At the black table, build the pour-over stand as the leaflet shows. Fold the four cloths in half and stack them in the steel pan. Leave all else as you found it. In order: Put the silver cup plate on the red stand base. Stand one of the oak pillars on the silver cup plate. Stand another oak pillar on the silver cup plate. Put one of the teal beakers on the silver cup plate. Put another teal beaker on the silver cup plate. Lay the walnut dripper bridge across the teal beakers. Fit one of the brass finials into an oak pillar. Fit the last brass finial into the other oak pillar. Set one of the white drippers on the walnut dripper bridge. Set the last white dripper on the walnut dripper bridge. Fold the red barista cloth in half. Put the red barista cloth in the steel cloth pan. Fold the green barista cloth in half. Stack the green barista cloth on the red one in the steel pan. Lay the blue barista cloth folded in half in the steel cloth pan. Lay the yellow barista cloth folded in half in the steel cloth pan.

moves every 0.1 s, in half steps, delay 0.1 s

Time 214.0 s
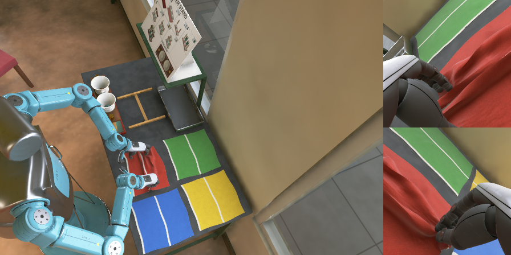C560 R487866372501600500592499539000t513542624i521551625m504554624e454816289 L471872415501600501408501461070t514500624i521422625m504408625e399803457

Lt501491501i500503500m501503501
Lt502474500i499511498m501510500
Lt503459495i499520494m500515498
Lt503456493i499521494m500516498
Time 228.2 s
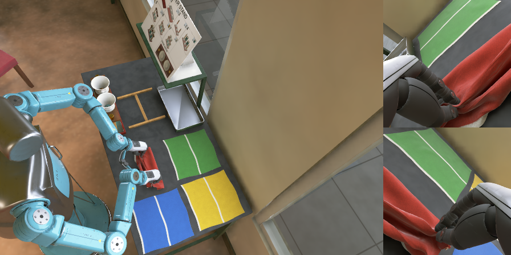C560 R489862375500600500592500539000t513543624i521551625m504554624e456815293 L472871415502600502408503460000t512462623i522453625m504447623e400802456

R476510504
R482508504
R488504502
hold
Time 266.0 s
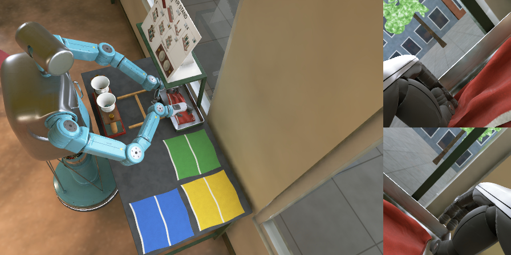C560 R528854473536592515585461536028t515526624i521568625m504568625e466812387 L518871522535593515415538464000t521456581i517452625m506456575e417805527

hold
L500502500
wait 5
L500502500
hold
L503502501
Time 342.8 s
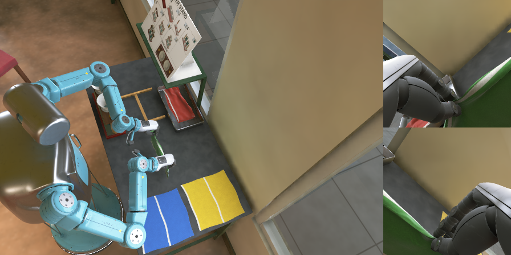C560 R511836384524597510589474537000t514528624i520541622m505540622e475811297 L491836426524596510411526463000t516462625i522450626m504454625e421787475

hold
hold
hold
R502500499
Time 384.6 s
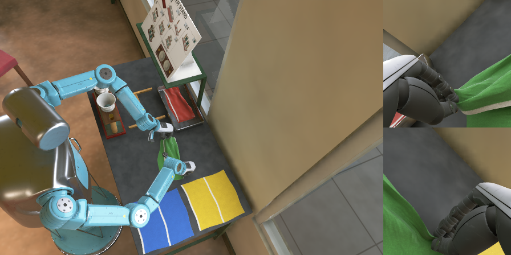C560 R531870391491599496592510539000t514528623i520541622m504541622e477811320 L504859437500600501408501461000t514456622i522446625m503447624e429778468

L512490505
L521486506
L523484505
L528482508498500501500
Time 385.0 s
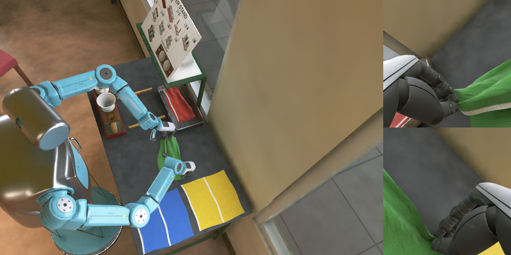C560 R531870391491599496592510539000t514528623i520541622m504541622e477811320 L508856438500600501408501461000t514456622i522446625m503447624e430777467

L530482509
L532486509
L532492509
L535496510
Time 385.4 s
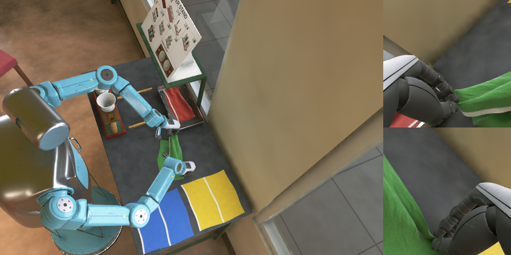C560 R531870391491599496592510539000t514528623i520541622m504541622e477811320 L514853440500600500408500461000t514456622i522446625m503447624e433776464

L535498510
L535502512
L533506510
L528510510
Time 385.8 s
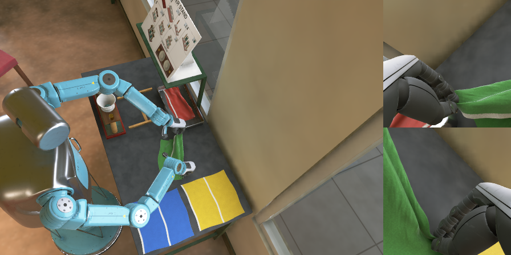C560 R531870391491599496592510539000t514528623i520541622m504541622e477811320 L521854442500600500408500461000t514456622i522446625m503447624e435778460

L524510509
L517508507
L512506505
L507504502
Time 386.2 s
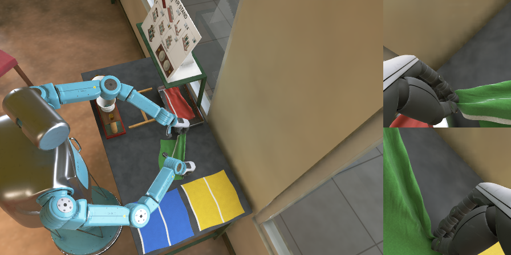C560 R531870391491599496592510539000t514528623i520541622m504541622e477811320 L525855444500600500408500461000t514456622i522446625m503447624e437781455

L503502501502500499500
hold
hold
hold
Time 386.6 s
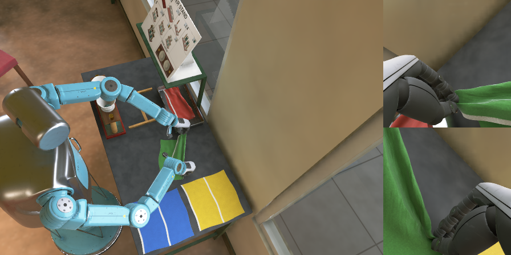C560 R531870391491599496592510539000t514528623i520541622m504541622e477811320 L526856444500600501408500461000t514456622i522446625m503447624e437782454

hold
L500504500e503496497
L497510499
L497516497
L493520498
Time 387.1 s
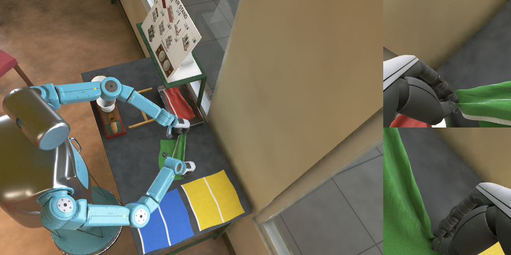C560 R531870391491599496592510539000t514528623i520541622m504541622e477811320 L525857444500600501408500461000t514456622i522446625m503447624e438782453

L489520497
L484520495
L480516492
L479514492
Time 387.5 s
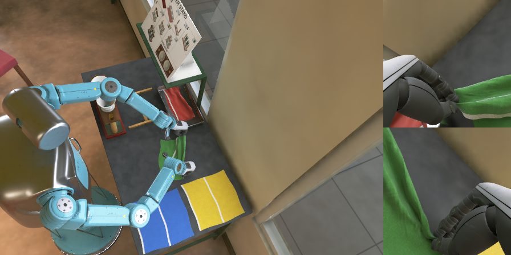C560 R531870391491599496592510539000t514528623i520541622m504541622e477811320 L523861443500600501408500461000t514456622i522446625m503447624e437783454

L477512493
L477512493
L477512493
L477514495
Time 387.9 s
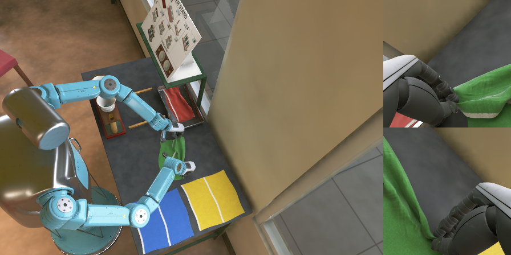C560 R531870391491599496592510539000t514528623i520541622m504541622e477811320 L518864441500600501408501461000t514456622i522446625m503447624e435784457

L479514494
L479514494e494498508
L479514494
L481514493
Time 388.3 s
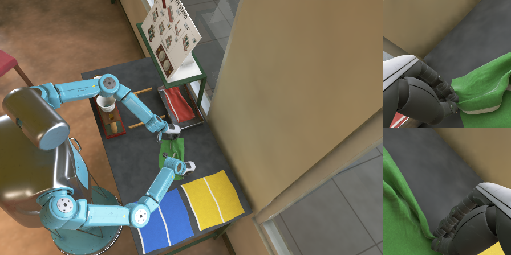C560 R531870391491599496592510539000t514528623i520541622m504541622e477811320 L513867440500600501408501461000t514456622i522446625m503447624e433784460

L481514493
L484512497
L489510497
L491506499
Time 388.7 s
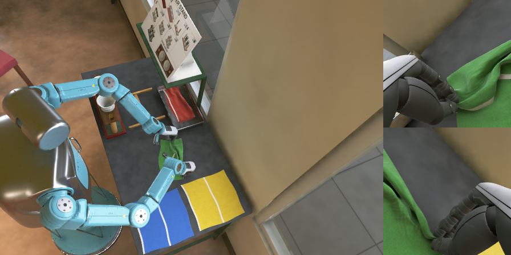C560 R531870391491599496592510539000t514528623i520541622m504541622e477811320 L510870439500600501408501461000t514456622i522446625m503447624e432785462

L495504497
hold
hold
hold
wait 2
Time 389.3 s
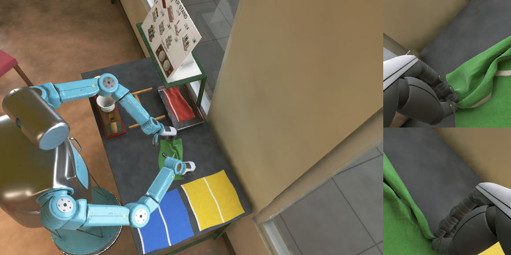C560 R531870391491599496592510539000t514528623i520541622m504541622e477811320 L509870439500600501408500461000t514456622i522446625m503447624e432786462

hold
L501500497
hold
L500500500
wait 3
Lt504482491i498514493m501505497
Lt503495498i499504498m501498500
Lt502510501i499493500m501490501
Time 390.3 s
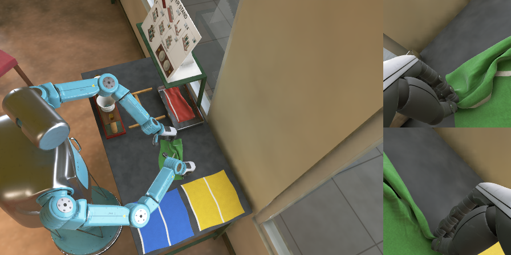C560 R531870391491599496592510539000t514528623i520541622m504541622e477811320 L509870438500600501408500461000t514456622i522446625m504447624e432785462

Lt501515502i499490500m500489501
Lt502516502i499489500m500490501
Lt500509502i500494501m500496501
Lt500503501
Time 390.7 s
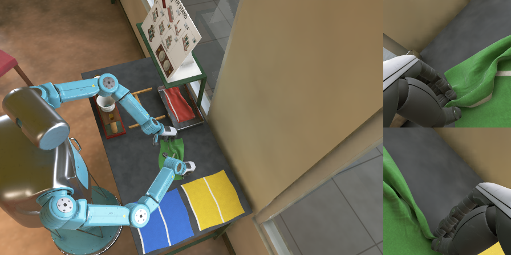C560 R531870391491599496592510539000t514528623i520541622m504541622e477811320 L509870438500600501408500461017t515468624i521437625m504436625e432786462

hold
Lt500499500i500501500
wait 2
R500494500 L500494500t500501500i500499500m500499500
R501488502 L502488499t500502500i500498500m500498500
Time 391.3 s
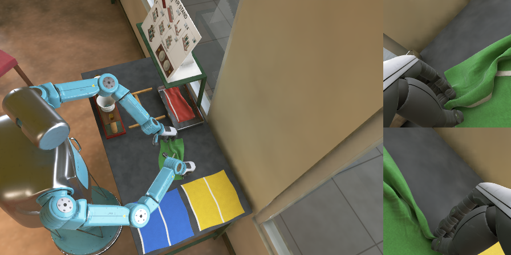C560 R531870391491599496592510539000t514528623i520541622m504541622e477811320 L509870438500600501408500461021t515471625i521436625m504435626e432786462

R503480501 L504482501i500497500
R503476501501500497500 L504480501i500498500
R503472503 L506476500t500503500i500497500m500497500
R503472503501500497500 L510476499t500502500i500499500m500498500
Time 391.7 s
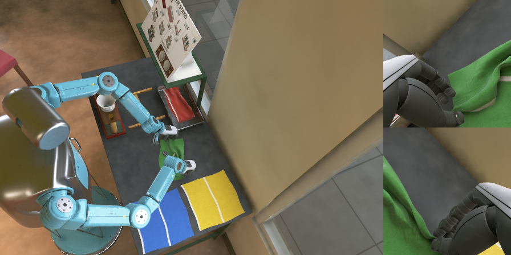C560 R532865391492600497592509539000t514528623i520541622m504541622e478810319 L510866438500600501408500461026t515473625i521432626m504433626e432783462

R504470505501500497500 L514476498t500504500i500497500m500496500
R504470505501500496500 L516478497t500501500i500499500m500499500e508482493
R504470505501500496500 L518476496t500504500i500496500m500496500
R504472505 L516478499t500501500i500499500m500499500
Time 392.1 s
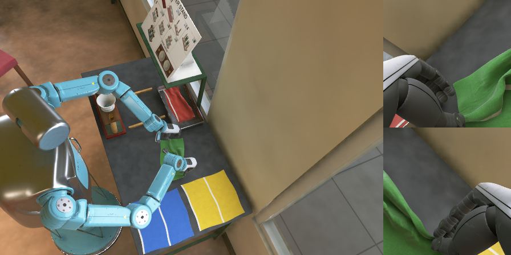C560 R533860392494600497592506539000t514528623i520541622m504541622e479809319 L513861438500600501408500461031t515476625i521430626m504430626e433781462

R504474505501500497500 L515480500t500504500i500496500m500497500
R502478506 L514484498t500501500i500499500m500499500
R501484504501500497500 L512488498t500503500i500497500m500497500
R501490504 L508492498
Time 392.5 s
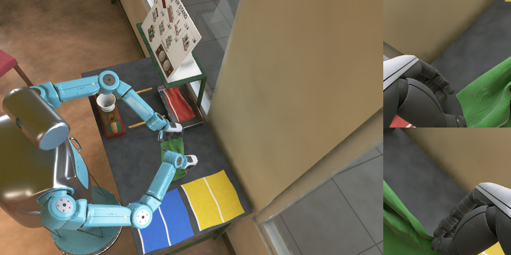C560 R533855393496600498592505539000t514528623i520541622m504541622e480807319 L516857438500600501408500461037t515479625i521427626m504427626e434779460

R501494502
L500498500
R500500500
hold
hold
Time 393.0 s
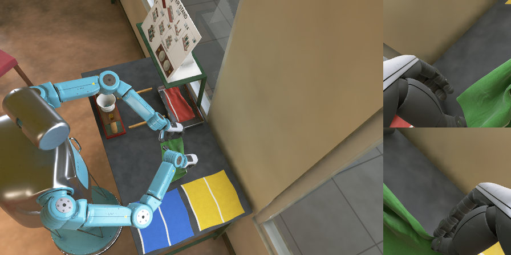C560 R534854394496600498592504539000t514528623i520541622m504541622e480807319 L517857437500600501408500461040t515481625i521425626m504425626e435778460

L504504501500502500500
L506506500500506500500i500501500m500501500
L510508499499508498500
L513508500501510497500
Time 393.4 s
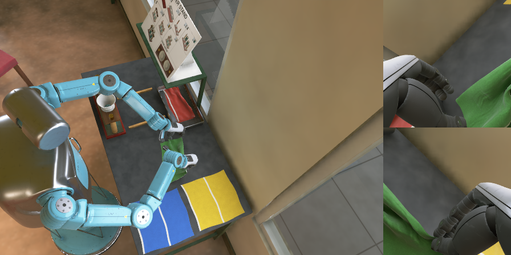C560 R534854394496600498592504539000t514528623i520541622m504541622e480807319 L517857437500600501407500463040t515481625i521426626m504426626e435779459

L515510500501510497500
L516510499501510497500t500499500
L516512499501512496500
L516512499501512496500
